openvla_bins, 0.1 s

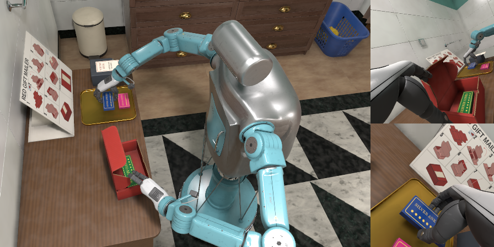R -362 -112 1554, -11 62 78, -97 11 -22, 45, tips 15 14 124, 21 74 125, 4 74 125. L -139 214 1174, -36 3 93, 71 66 25, 96, tips 15 12 123, 22 -106 124, 4 -106 125. Base. Camera 1234, 8 -62 -78

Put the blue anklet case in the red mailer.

138 131 114 128 126 126 80 128 128 128 128 128 128 128 128 128 128 128 128 128 128 128 255 128 128 128 128 128 128 128 128 128 128 128 128
